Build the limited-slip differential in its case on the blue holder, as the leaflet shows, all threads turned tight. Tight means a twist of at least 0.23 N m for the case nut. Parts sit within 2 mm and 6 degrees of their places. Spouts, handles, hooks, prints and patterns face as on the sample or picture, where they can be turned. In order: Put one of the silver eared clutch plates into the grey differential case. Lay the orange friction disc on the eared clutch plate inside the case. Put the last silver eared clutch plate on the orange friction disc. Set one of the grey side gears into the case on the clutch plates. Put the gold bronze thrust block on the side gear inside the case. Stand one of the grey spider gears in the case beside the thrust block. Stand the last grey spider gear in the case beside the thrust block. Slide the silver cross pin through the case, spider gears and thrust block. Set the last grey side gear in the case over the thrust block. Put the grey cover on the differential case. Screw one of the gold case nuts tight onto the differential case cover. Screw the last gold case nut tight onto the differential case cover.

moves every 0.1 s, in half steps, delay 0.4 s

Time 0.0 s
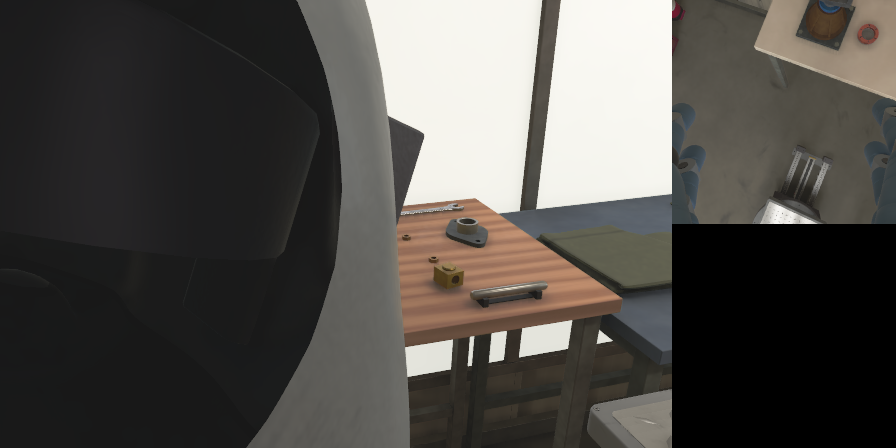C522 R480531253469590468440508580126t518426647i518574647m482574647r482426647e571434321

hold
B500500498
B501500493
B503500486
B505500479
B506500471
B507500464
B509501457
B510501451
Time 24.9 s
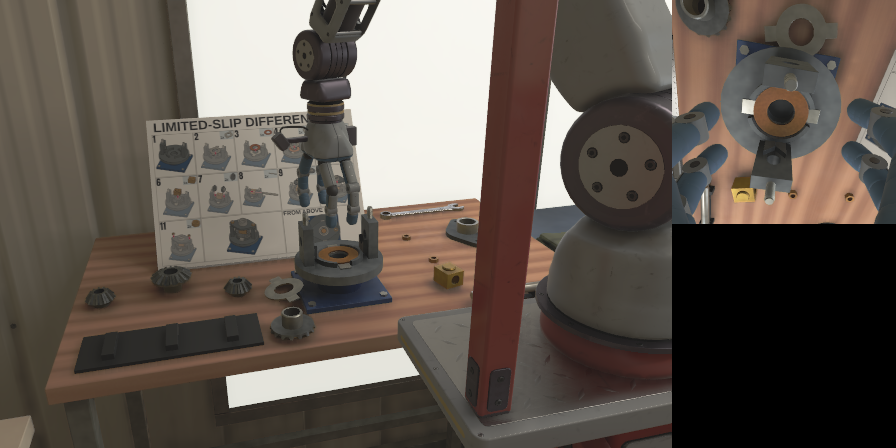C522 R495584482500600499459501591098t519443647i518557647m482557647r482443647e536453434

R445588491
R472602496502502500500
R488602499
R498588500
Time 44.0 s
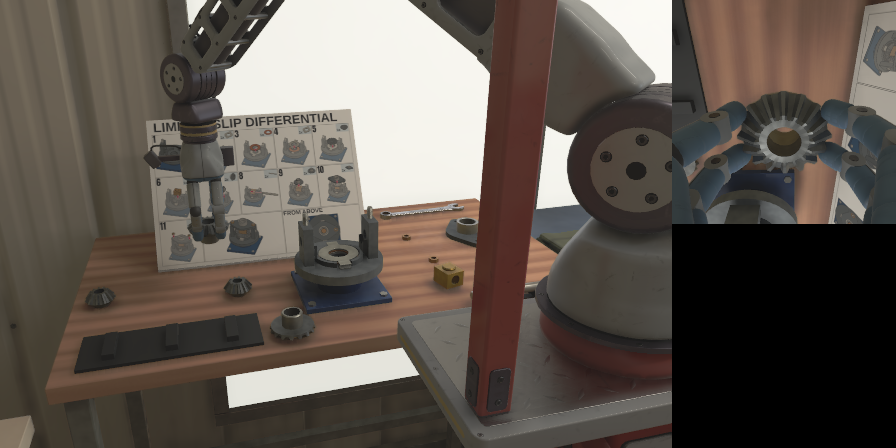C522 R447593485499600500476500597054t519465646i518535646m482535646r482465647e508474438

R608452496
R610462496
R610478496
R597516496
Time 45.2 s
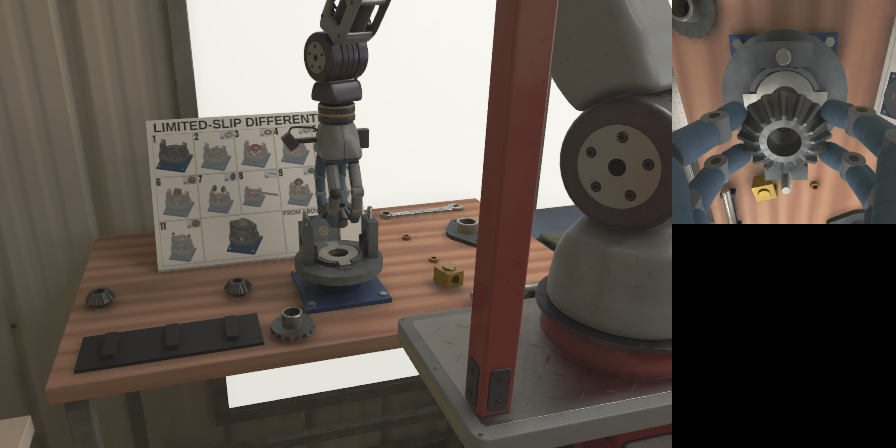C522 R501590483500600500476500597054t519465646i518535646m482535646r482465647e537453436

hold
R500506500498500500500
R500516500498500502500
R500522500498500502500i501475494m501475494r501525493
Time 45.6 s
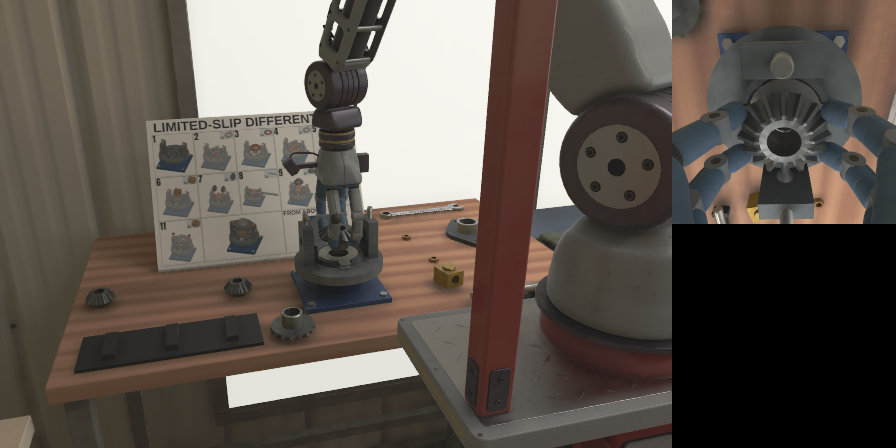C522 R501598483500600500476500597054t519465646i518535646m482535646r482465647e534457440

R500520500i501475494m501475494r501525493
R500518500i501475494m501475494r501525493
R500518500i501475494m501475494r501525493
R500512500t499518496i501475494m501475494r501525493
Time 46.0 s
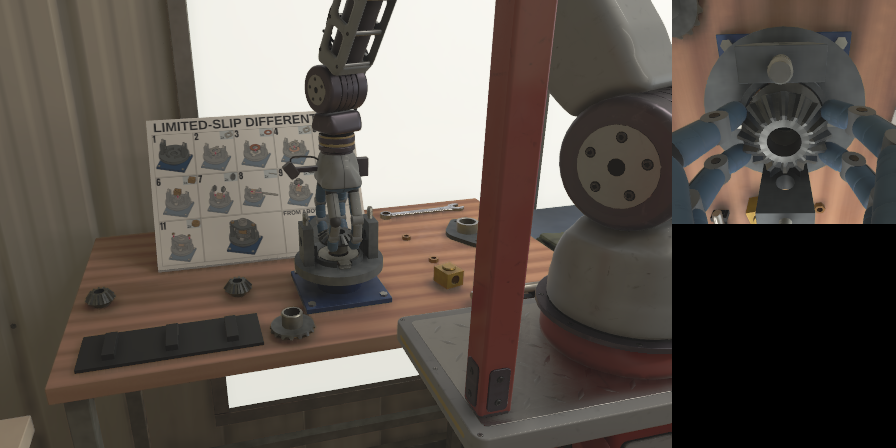C522 R501600483499600499476501597054t519465646i518535646m482535646r482465647e533458441

Ri501475494m501475494r501525493
Ri501475494m501475494r501525493
Ri502475494m502475494r502525493
Ri502475494m502475494r502525493
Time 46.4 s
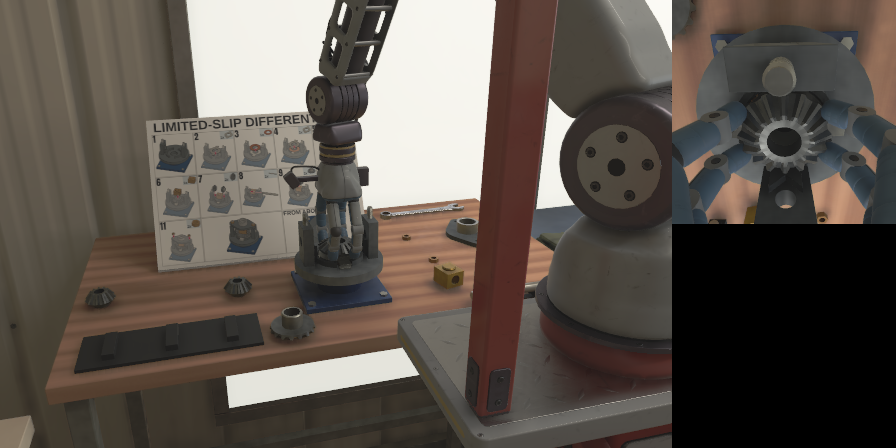C522 R501604483499600498476502597054t519465646i518535646m482535646r482465646e532461444

R500502500t500509498i501487498m501487498r501513498
Rt501500500i500499500m500499500r500501500
Rt500499500i500501500m500501500r500499500
hold
Rt499500500i500501500m500501500
Rt500499500i500502500m500502500r500499500
Rt500495500i500506500m500506500r500496500
Rt500495500i500507500m500508500r500495500
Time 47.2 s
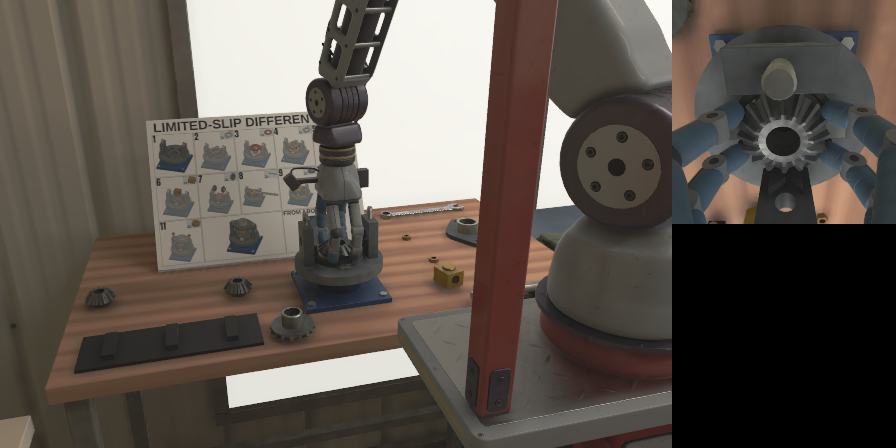C522 R501605483500600499476501597057t519463647i518536646m482536646r482463647e532461444

Ri500508500m500508501
R500500500m500507501
R500494500i500501500m500501500
R500486500i500498500m500498500
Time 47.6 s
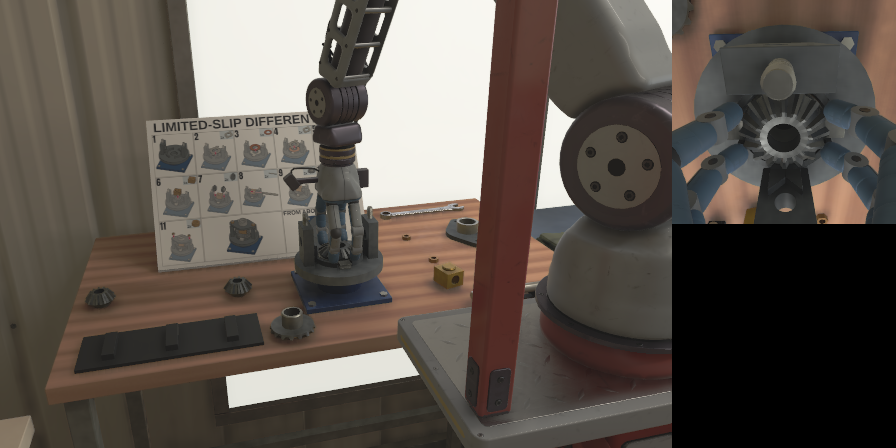C522 R501605483499600499476501597061t518461646i518539646m482538646r482461647e532461444

R500480500m500497500
R500476500
R500478500
hold
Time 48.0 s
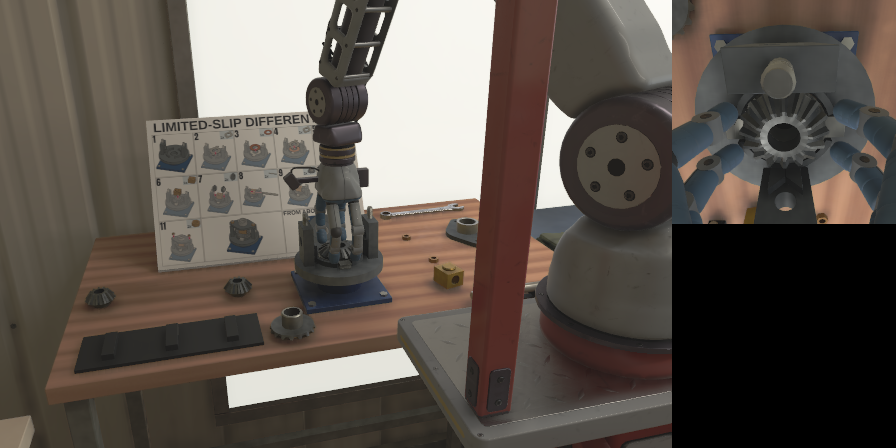C522 R501604483499600498476501597070t518458646i518544646m482545647r482458646e532461444

hold
hold
hold
R500480500t500502500i500498500m500498500r500502500
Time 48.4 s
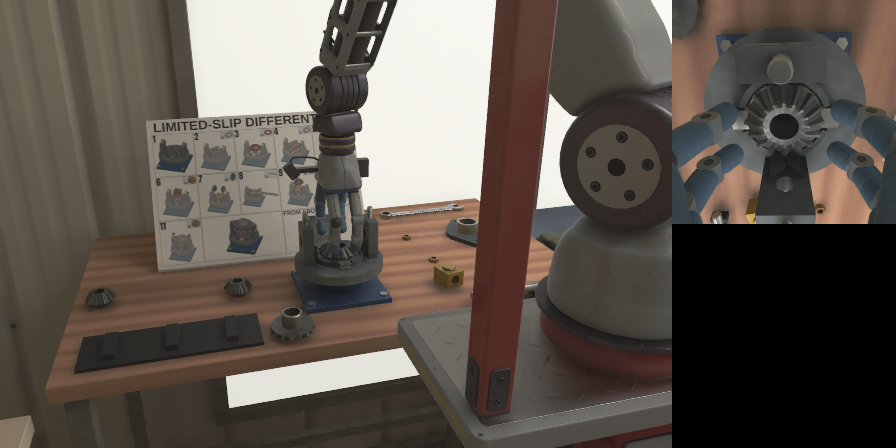C522 R501600483499600498476501597068t518458646i518543646m482543647r482458646e533458442

R502454500498498500500t500505500i500495500m500495500r500505500
R508424502497486497500i500495500
R518412502495472495500t500505500i500495500m500495500r500505500
R534416502491456494500t500505500i500495500m500495500r500505500
R549434503487444495500t500501500i500499500m500499500r500501500
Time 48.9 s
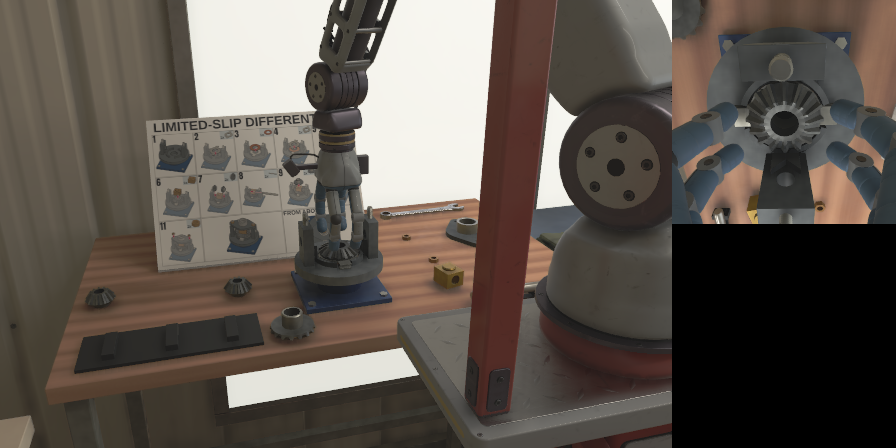C522 R501597483499600498476502597066t518459647i518542646m482542647r482459646e534458441

R563458504483436494500t500505499i500492499m500492499r500508499
R571476504480436496500t500501500i500499500m500498500r500501500
R575492505480436498500t500503500i500496500m500496500r500504500
R575502505480436499500t500499501i500501501m500501501r500499501
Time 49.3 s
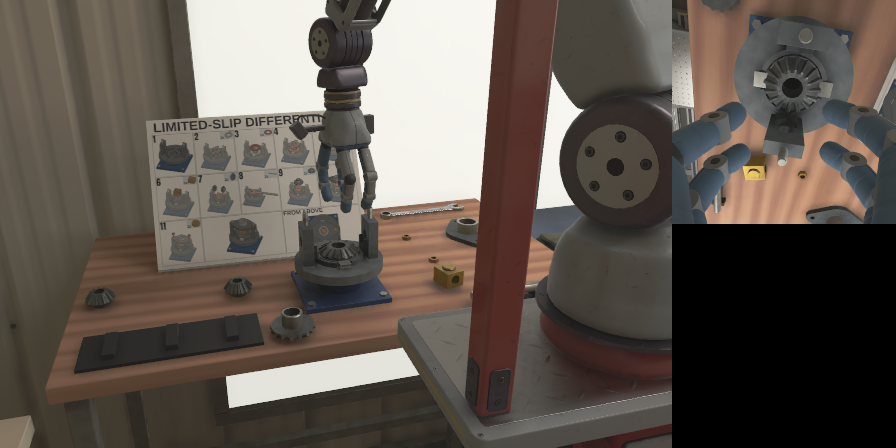C522 R506581484503600494455507589054t518466647i518536646m482536647r482465647e541450434

R575512503477436501500r500499500
R575520505476438505500t500499500m500501500
R573526504474438506500r500499500
R569530503473438508500
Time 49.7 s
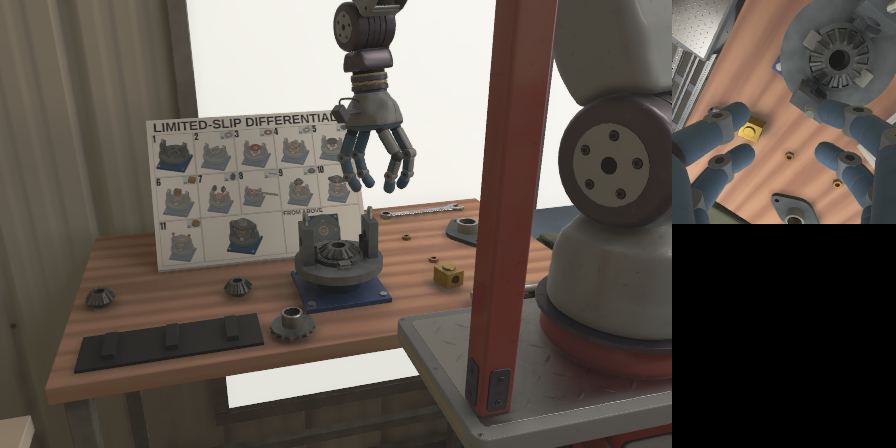C522 R520576484510598484421517559048t518468646i518532646m482532647r482468646e547448434

R563540504473438510500
R559548503475440513500
R550562505472442516500
R542572503474444517500
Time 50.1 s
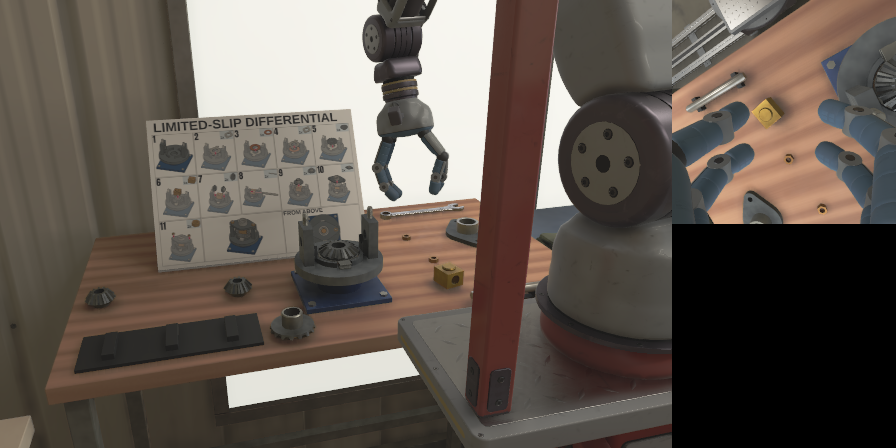C522 R535580484515595473404520517050t518467647i518533647m482533647r482467647e551451440

R530586503478456514500
R518590500485470511500
R508578502492486506500
R504554501
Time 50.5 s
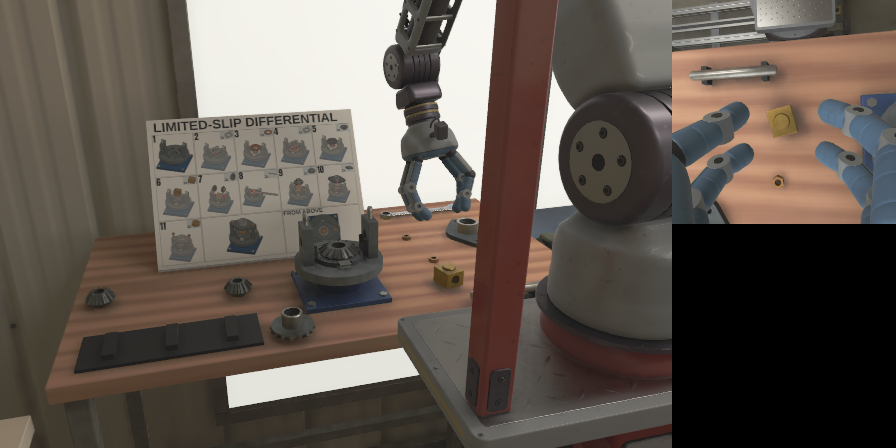C522 R547591485519591462404509474050t518467647i518533647m482533647r482467647e553458451

R500528500
hold
hold
hold
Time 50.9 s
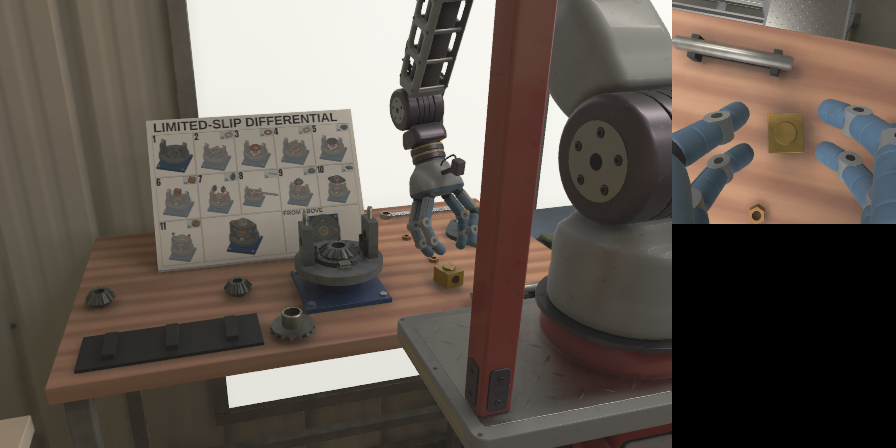C522 R550607485520588457410499456050t518467647i518533647m482533647r482467647e552470463

R500514500
R498528500500498500500
R498536500
R498534500
R500532500
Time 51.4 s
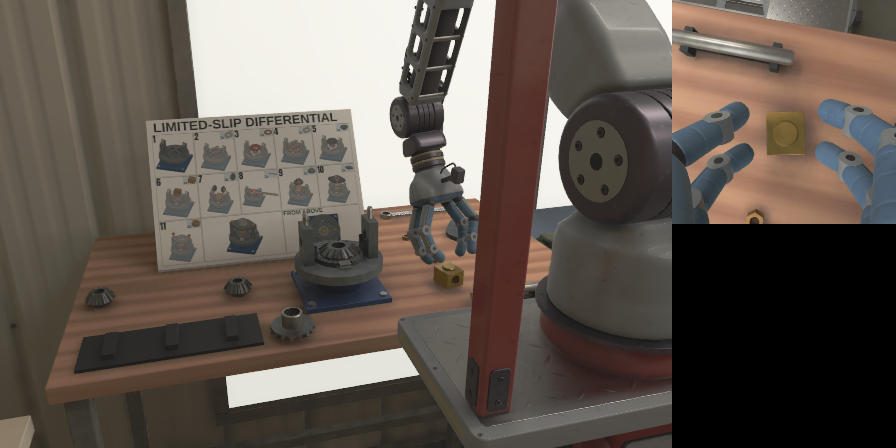C522 R550609485520588458410500456050t518467647i518533647m482533647r482467647e552472465

R500528500
R500516500
hold
hold
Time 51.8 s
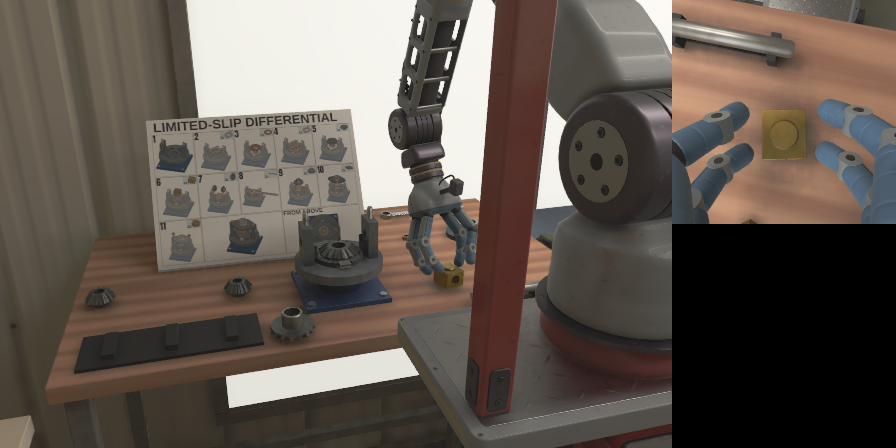C522 R550616485521588458410500456050t518467647i518533647m482533647r482467647e550476468

Rt500502500i500498500m500498500r500502500
Rt500505500i500494500m500494500r500505500
Rt500508500i500491500m500491500r500509500
Rt500510500i500489500m500489500r500511500
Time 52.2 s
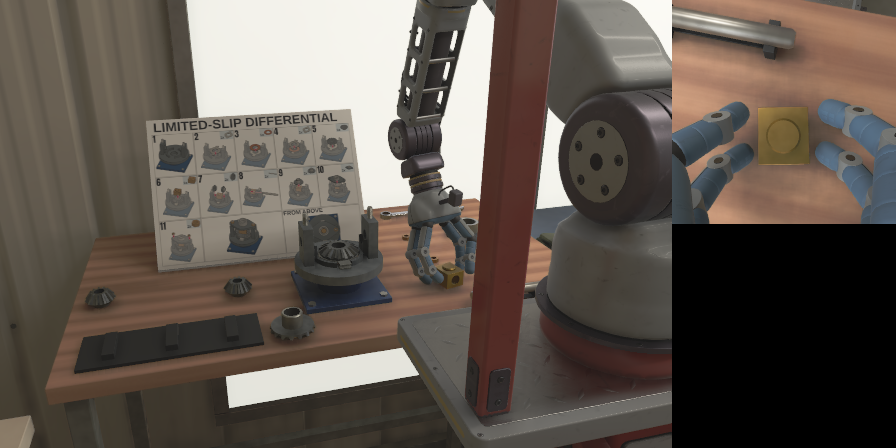C522 R550619485521588458410500456050t518467647i518533647m482533647r482467647e550479470

Rt500508500r500508500
Rt500505499i500493498m500493498r500507498
Rt500510496i500484494m500484494r500515494
Rt500516493i500475490m500475490r500524490
R500498500t500517493
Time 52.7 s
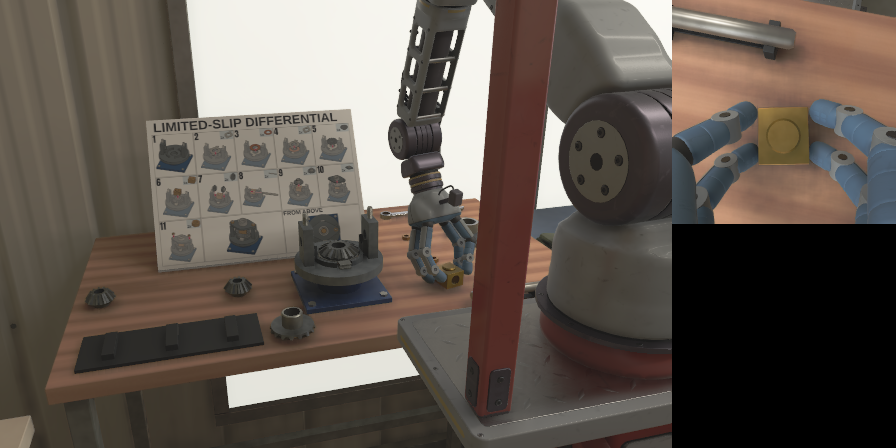C522 R550619485521588458410500456035t518475647i518526647m482525647r482474647e550479470

R500484500t500516494
R500464500500502500500
R496438501500512500500
R489418502500524500500
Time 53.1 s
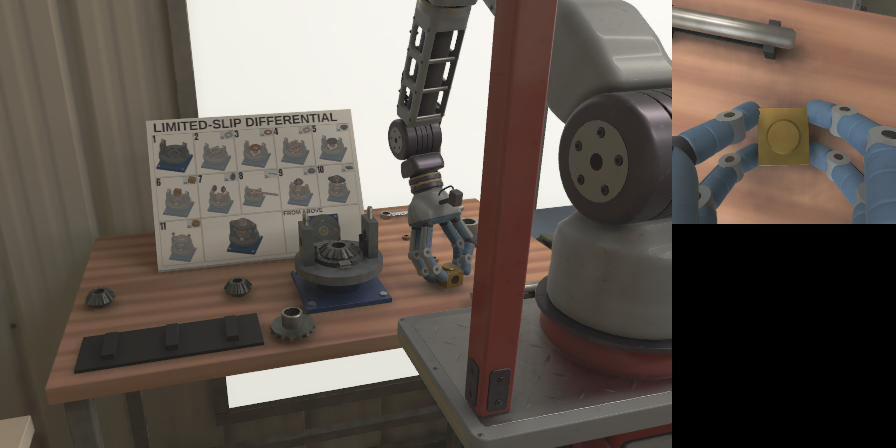C522 R550619485521588458410500456030t518477646i518523646m482523646r482477646e550479470

R479410501500540500500
R469414499498556500500
R461422499498564500500
R455430498500566500500
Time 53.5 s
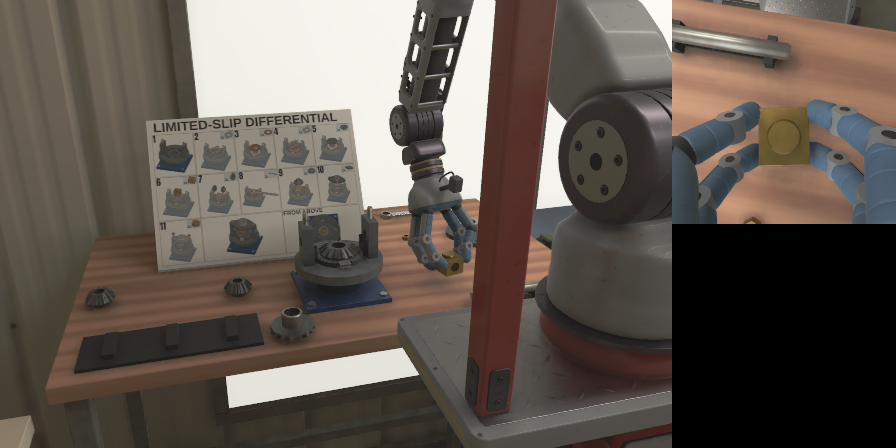C522 R549611485518588457408500461030t518477646i518523646m482523646r482477646e551475467

R449438499500566500500
R443444497500566502500
R439448498500566502500
R435452496500568502500
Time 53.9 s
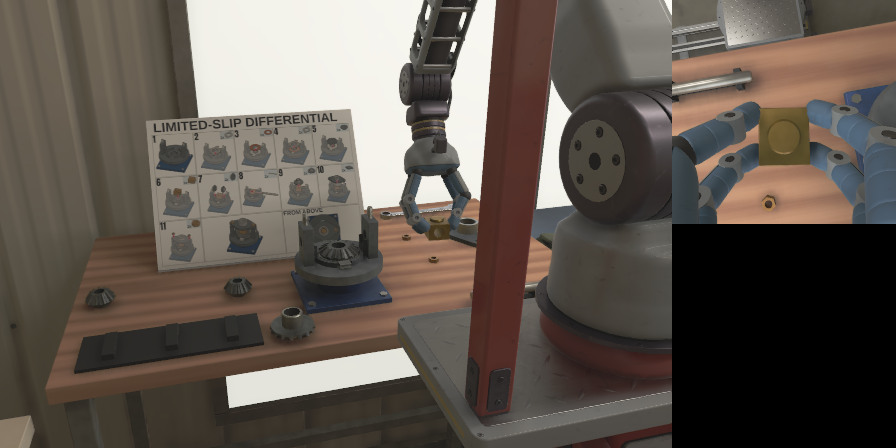C522 R542594485501588453400500498030t518477646i518523646m482523646r482477646e556464459

R431458497500568500500
R430464494500566500500
R427472496500566502500
R425482495500566502500
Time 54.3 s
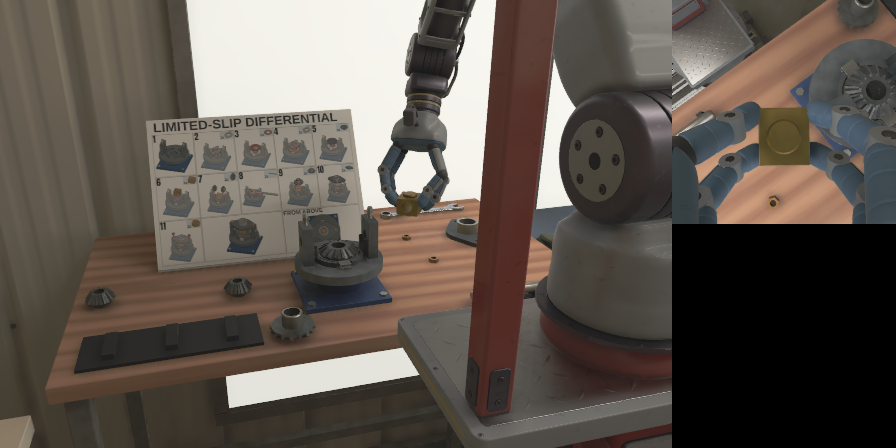C522 R530583484480588458410500543030t518477646i518523646m482523646r482477646e558457452

R425506495500566500500
R430534494500562500500
R450566495500548502500
R472582498500532502500
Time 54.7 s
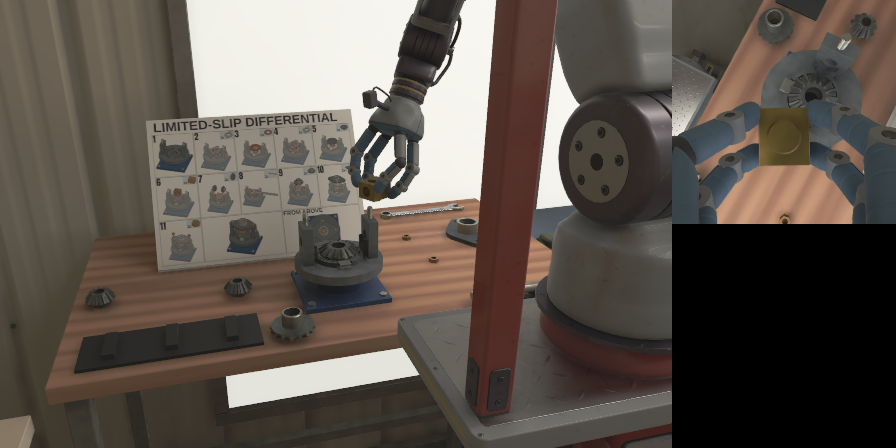C522 R515577484463588471439500579030t518477646i518523646m482523646r482477646e558451443

R490578500
R498556500502504500500
R500528498
hold
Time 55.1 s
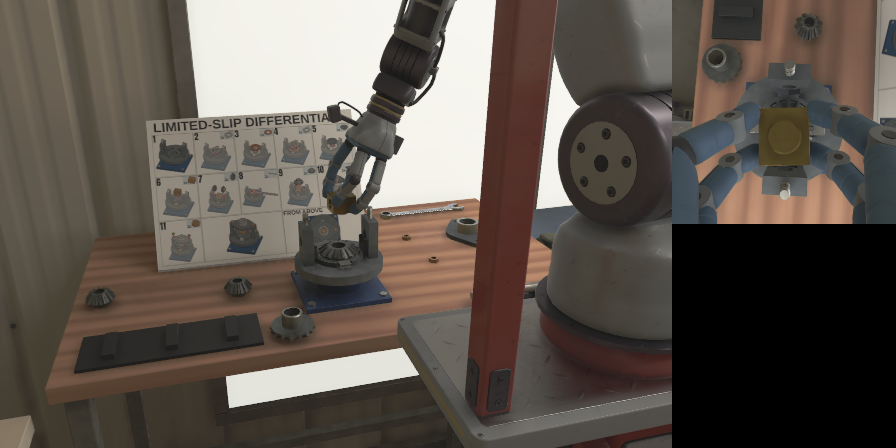C522 R502585483455588486473501596030t518477646i518523646m482523646r482477646e553451441

hold
hold
R500506500496500499500
R500514502494500501500
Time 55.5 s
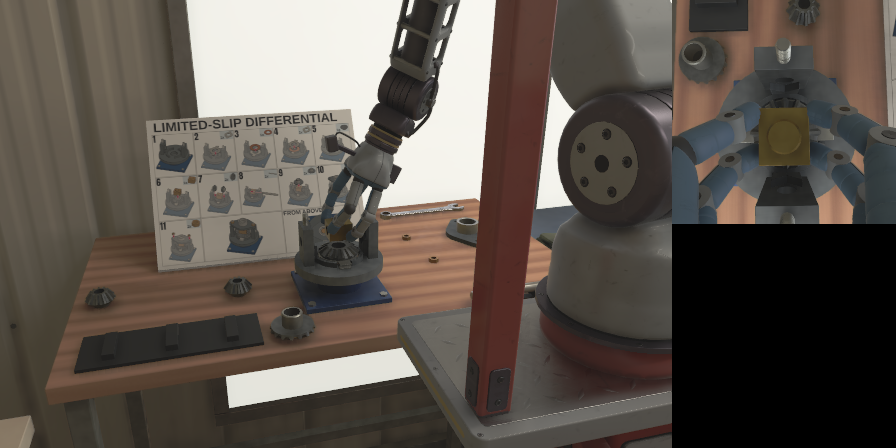C522 R502595483454588489477500597030t518477646i518523646m482523646r482477646e549457448

R500516502
R500512500498498502500
R500510500
R502510502
hold
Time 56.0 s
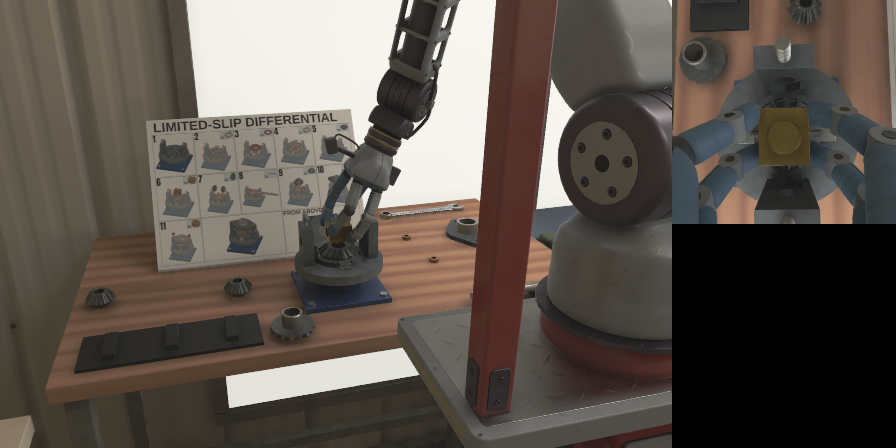C522 R501597484454588487477502597030t518477646i518523646m482523646r482477646e548458449

R500502500
hold
hold
hold
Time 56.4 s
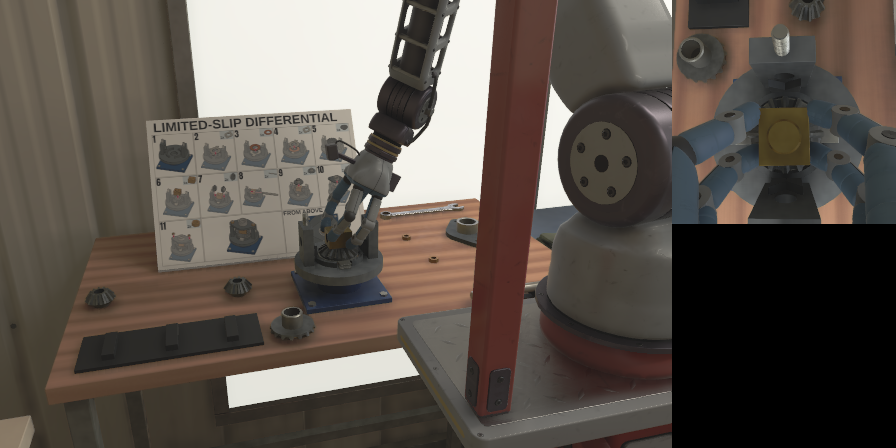C522 R501599484454587486476503597030t518477646i518523646m482523646r482477646e548460452

R500502500t500508498i500488496m500487496r500512497
Rt500501500i500499500m500499500r500501500
Rt500499500i500501500m500501500r500499500
hold
Rt500500499i500501500m500501500r500500499
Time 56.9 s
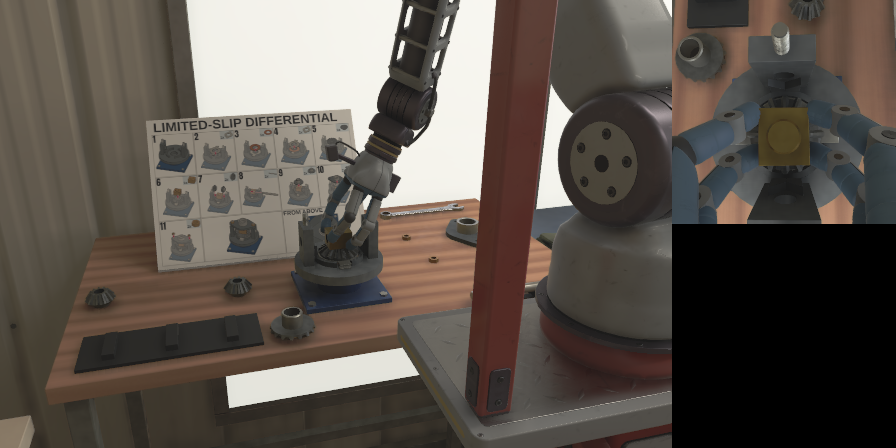C522 R501599484454587486476503597030t518477646i518523646m482523646r482477646e548460452

Rt500499500i500501500r500499500
Rt500495500i500505500m500505500r500495500
Rt500494500i500506500m500507500r500494500
Rt500496500m500505500r500496500
Ri500502500
